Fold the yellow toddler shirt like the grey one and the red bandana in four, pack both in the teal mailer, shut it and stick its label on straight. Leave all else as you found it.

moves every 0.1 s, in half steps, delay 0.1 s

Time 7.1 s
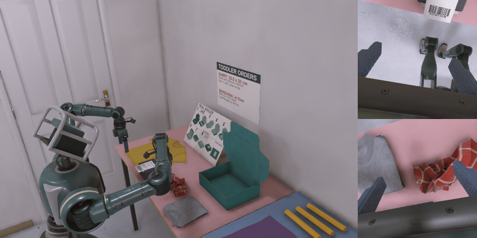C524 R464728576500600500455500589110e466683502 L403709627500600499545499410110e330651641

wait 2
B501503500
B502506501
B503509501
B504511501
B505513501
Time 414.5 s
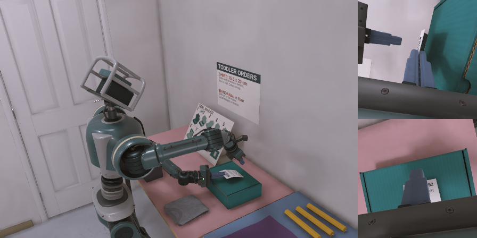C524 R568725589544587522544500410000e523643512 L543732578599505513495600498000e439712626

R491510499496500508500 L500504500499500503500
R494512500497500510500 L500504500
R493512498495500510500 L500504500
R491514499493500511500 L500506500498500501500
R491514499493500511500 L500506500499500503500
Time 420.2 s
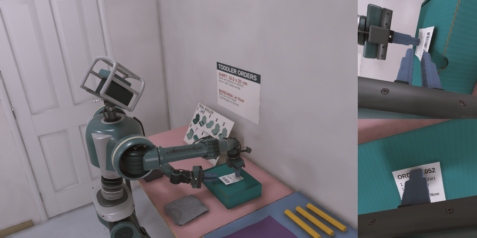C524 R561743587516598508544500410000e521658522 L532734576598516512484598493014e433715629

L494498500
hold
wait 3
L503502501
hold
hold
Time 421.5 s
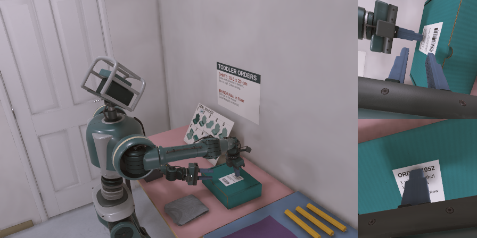C524 R560741587516598508544500410000e522656520 L526730579598517510484598493037e428714636

R480492490 L474476522500504500510
R477498489 L475476524500506500500
R476504487 L473476526500506500511
R481510490 L471476527500504500500
R487512494 L471478527500504500512
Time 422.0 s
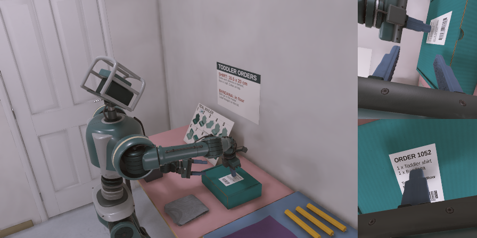C524 R554741584516598508544500410000e523653516 L518723586598517505484598494057e423710647

R492514496 L472478529500504500500
R496512499 L473476531500504500512
R498510501 L471478532500504500500
R500508500 L471480532500504500510
R500508500 L473480531500504500500
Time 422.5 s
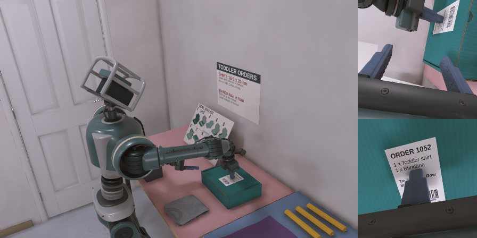C524 R553743583516598508543500410000e523655516 L511718593599517501483598494082e416705655

R500508500 L475480532500504500510e470468536
L475482532500504500500e468466535
L475484532500504500508e466468531
L479486531500504500500e465470527
L481488530500504500507e466470525
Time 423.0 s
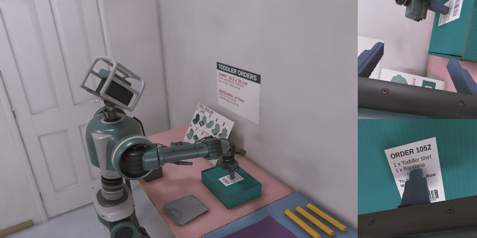C524 R553743583516598508543500410000e523655516 L503712603598517497483598495104e405695666

L482488528e468472522
L485490524500502500500e472476516
L493494515e482484510
Le495494504
hold
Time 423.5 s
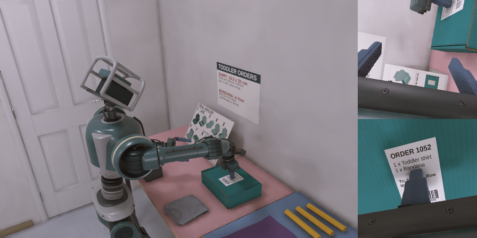C524 R553743583516598508543500410000e523655516 L500710608598517495483598496110e399690669

hold
R500502500
R499494498
R495488498
R490484497e502480495
R482488491
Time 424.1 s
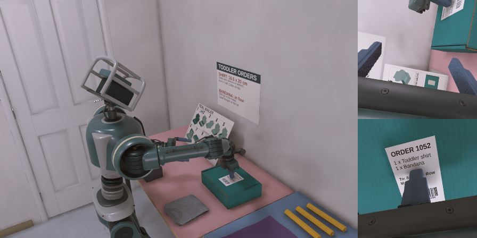C524 R552742583516598508544500410000e523654515 L500710608598517496483598495110e399690669

R476494487
R474502486
R474504488
R480508490
R487510494
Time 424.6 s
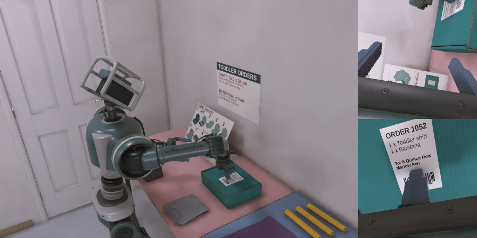C524 R546742580516598508543500410000e524650511 L500710608598517496483598495110e399690669

R492512496
R497510499
R500508500
R500508500
R500508500
